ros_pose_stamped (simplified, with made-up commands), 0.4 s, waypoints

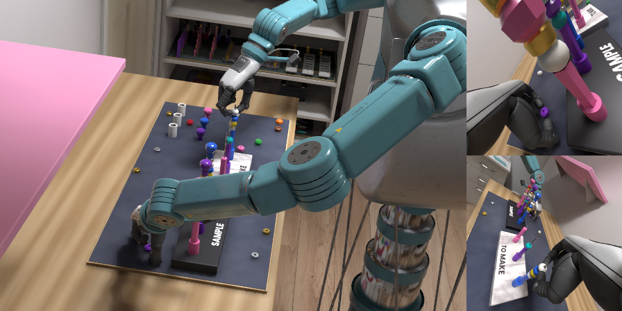R 424 -108 143, 2 3 -100, 64 77 4, 5, tips 18 32 107, 18 58 108, 6 45 64. L 532 273 5, 2 -3 -100, -57 82 -4, 17, tips 18 -25 106, 17 -69 107, 6 -43 74. Base. Camera 305 1497 939, 6 -87 -49, -99 -12 10
right_pose: {position: {x: 0.4243, y: -0.1077, z: 0.1431}, orientation: {x: 0.342, y: 0.939, z: 0.017, w: 0.006}}
right_gripper: {position: 0.0050}
right_thumb: {thumb_x: 0.0179, thumb_y: 0.0316, thumb_z: 0.1071}
right_index: {index_x: 0.0183, index_y: 0.0583, index_z: 0.1078}
right_middle: {middle_x: 0.0063, middle_y: 0.0449, middle_z: 0.0643}
left_pose: {position: {x: 0.5320, y: 0.2729, z: 0.0047}, orientation: {x: -0.302, y: 0.953, z: -0.017, w: 0.005}}
left_gripper: {position: 0.0166}
left_thumb: {thumb_x: 0.0176, thumb_y: -0.0245, thumb_z: 0.1059}
left_index: {index_x: 0.0170, index_y: -0.0690, index_z: 0.1074}
left_middle: {middle_x: 0.0063, middle_y: -0.0434, middle_z: 0.0742}
base: {forward: 0.0000, left: 0.0000, turn_left: 0.000}

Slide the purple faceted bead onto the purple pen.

right_pose: {position: {x: 0.4245, y: -0.1074, z: 0.1413}, orientation: {x: 0.342, y: 0.939, z: 0.017, w: 0.006}}
right_gripper: {position: 0.0009}
right_thumb: {thumb_x: 0.0177, thumb_y: 0.0329, thumb_z: 0.1061}
right_index: {index_x: 0.0187, index_y: 0.0536, index_z: 0.1054}
right_middle: {middle_x: 0.0063, middle_y: 0.0449, middle_z: 0.0642}
left_pose: {position: {x: 0.5322, y: 0.2725, z: 0.0028}, orientation: {x: -0.301, y: 0.954, z: -0.018, w: 0.005}}
left_gripper: {position: 0.0167}
left_thumb: {thumb_x: 0.0174, thumb_y: -0.0244, thumb_z: 0.1067}
left_index: {index_x: 0.0176, index_y: -0.0694, index_z: 0.1073}
left_middle: {middle_x: 0.0063, middle_y: -0.0433, middle_z: 0.0737}
base: {forward: 0.0000, left: 0.0001, turn_left: 0.000}
